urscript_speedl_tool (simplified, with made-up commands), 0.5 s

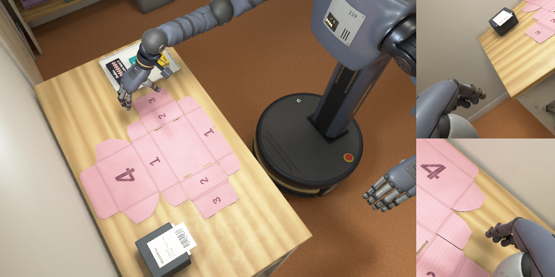R -227 1021 703, 9 99 5, -85 10 -52, 96, tips 15 -11 123, 21 104 125, 4 105 125, -13 105 122, -28 104 103. L 444 899 340, -4 100 -2, 85 5 52, 96, tips 15 11 123, 21 -104 125, 4 -105 125, -13 -105 122, -28 -104 103. Base. Camera 1891, -1 88 47, 100 1 0

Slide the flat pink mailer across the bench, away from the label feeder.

right: speedl(in_tool([0.000, 0.005, 0.010, 0.00, 0.00, 0.00]), a=5)
right: rq_move(84)
right: set_thumb([0.000, 0.039, 0.001])
right: set_index([0.000, -0.028, 0.001])
right: set_middle([0.000, -0.018, 0.000])
right: set_ring([0.000, -0.025, 0.000])
right: set_little([0.000, -0.021, 0.008])
left: speedl(in_tool([0.058, -0.183, 0.187, 0.52, -0.01, 0.00]), a=5)
left: rq_move(83)
left: set_thumb([0.000, -0.037, 0.001])
left: set_index([0.000, 0.028, 0.001])
left: set_middle([0.000, 0.019, 0.000])
left: set_ring([0.000, 0.024, 0.000])
left: set_little([0.000, 0.021, 0.008])
set_base([0.000, 0.000, 0.000])
